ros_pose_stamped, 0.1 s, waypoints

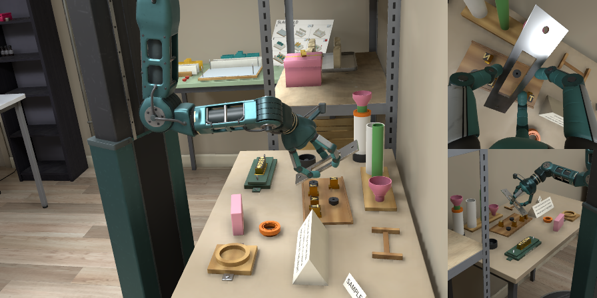R 333 229 131, 43 37 -82, 46 -88 -15, 55, tips 0 -45 152, 28 16 151, -27 15 151. Base. Camera 850 -805 647, -59 72 -36, 79 60 -10
pose: {position: {x: 0.3327, y: 0.2289, z: 0.1311}, orientation: {x: -0.932, y: -0.208, z: -0.262, w: 0.138}}
gripper: {position: 0.0551}
thumb: {thumb_x: 0.0000, thumb_y: -0.0451, thumb_z: 0.1524}
index: {index_x: 0.0276, index_y: 0.0159, index_z: 0.1509}
middle: {middle_x: -0.0266, middle_y: 0.0153, middle_z: 0.1508}
base: {forward: 0.0000, left: 0.0000, turn_left: 0.000}

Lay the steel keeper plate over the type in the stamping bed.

pose: {position: {x: 0.3102, y: 0.2402, z: 0.1311}, orientation: {x: -0.912, y: -0.286, z: -0.261, w: 0.135}}
gripper: {position: 0.0400}
thumb: {thumb_x: 0.0000, thumb_y: -0.0227, thumb_z: 0.1465}
index: {index_x: 0.0225, index_y: 0.0019, index_z: 0.1469}
middle: {middle_x: -0.0195, middle_y: -0.0007, middle_z: 0.1458}
